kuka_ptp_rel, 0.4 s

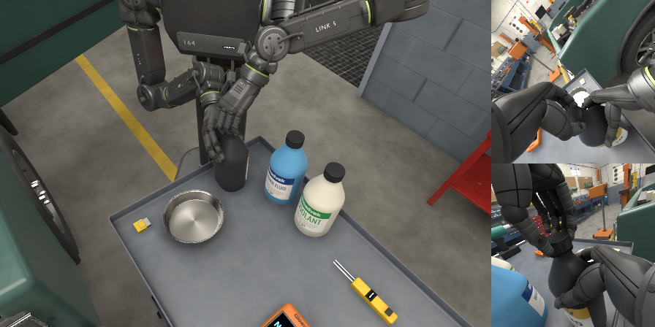R joints 10 0 -55 128 -26 -80 98, 412 107 961, 39 73 -56, 88 -47 0, 74, tips 13 2 106, 18 89 104, 4 90 106, -10 87 103, -23 83 88. L joints 131 50 -126 134 81 -44 47, 415 103 1037, -2 3 -100, -75 66 3, 29, tips 14 -20 104, 18 -61 105, 3 -62 105, -10 -55 102, -23 -57 92. Torso joints 712. Camera 957 163 1544, -64 -2 -77, -11 99 7

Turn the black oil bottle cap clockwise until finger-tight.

R: PTP_REL {A1 0.02, A2 -0.04, A3 -0.02, A4 0.14, A5 -0.02, A6 -0.15, A7 -0.07}
R: GRIP(59.4)
L: PTP_REL {A1 -15.33, A2 2.64, A3 15.50, A4 -10.28, A5 26.47, A6 -9.13, A7 -51.82}
L: GRIP(13.4)
